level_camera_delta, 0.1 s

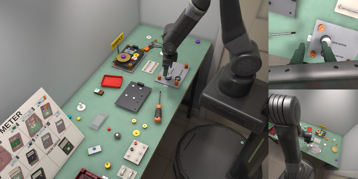R 119 848 912, -8 100 1, 14 0 99, 39. Base. Camera 947, -4 73 68, 100 5 0

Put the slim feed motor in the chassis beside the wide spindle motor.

R472496450499501499500 B500500500
